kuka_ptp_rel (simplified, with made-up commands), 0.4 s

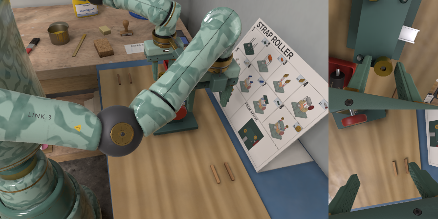R joints 69 10 -40 67 158 156 58, 568 -144 210, 0 0 -100, 100 -1 0, 80. L joints 76 17 -76 81 112 -118 12, 505 74 147, 0 1 -100, -100 -4 0, 38. Torso joints 421. Base. Camera 330 -609 686, 19 69 -70, 97 -23 3

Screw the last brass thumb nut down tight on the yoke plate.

L: PTP_REL {A1 4.93, A2 0.78, A3 -7.42, A4 0.15, A5 1.73, A6 7.20, A7 48.99}
